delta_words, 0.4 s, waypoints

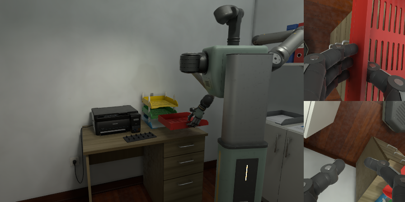R 827 134 1542, 1 100 1, -64 1 -77, 28, tips 0 -23 144, 23 103 129, 0 22 147, -23 102 129. L 286 459 1417, -52 84 16, -32 -37 87, 3, tips 0 12 145, 23 -4 145, 0 -9 147, -23 -13 146. Base. Camera 582, 0 19 98, 100 1 0

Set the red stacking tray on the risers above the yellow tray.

R right 0 open 1t500500500i500500500m500500500r500500501 L left 20 up 146 away 15 cw 5 close 3t500467478i500514493m500523489r500517493 B500500500
